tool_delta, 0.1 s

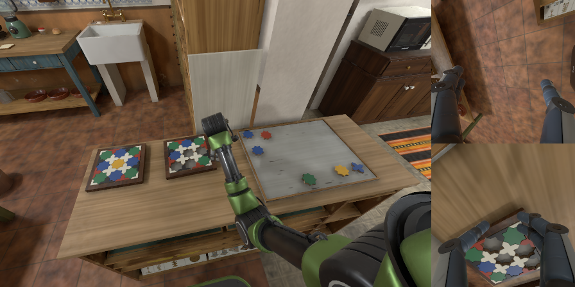R 8 634 529, -1 100 -2, -19 -2 -98, 46, tips 0 -32 146, 12 31 147, -12 31 147. L -508 849 -52, -44 90 4, 89 44 -9, 126, tips 0 75 145, 12 -74 147, -12 -74 146. Base. Head -12 47. Camera 1499, 0 73 68, 100 0 0

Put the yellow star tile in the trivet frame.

R597492500500501529501t500500500i500500500m500500500 L500500500t500500500i500500499m500500500 B500500500
